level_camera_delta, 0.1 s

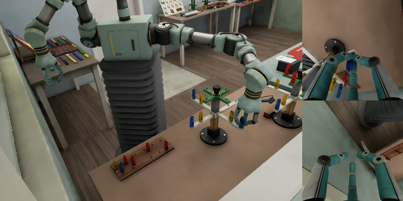R -532 465 947, 0 100 0, 84 0 -54, 26, tips 0 -21 146, 18 10 146, -19 10 147. L 334 637 729, -6 99 9, 56 11 -82, 4, tips 0 6 144, 9 -3 145, -13 -4 145. Base. Camera 829, -6 55 83, 99 10 0

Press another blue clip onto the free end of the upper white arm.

R500500500500500500499t500500500i500500500m500500500 L499496501500500500497t500501500i501500500m499500500
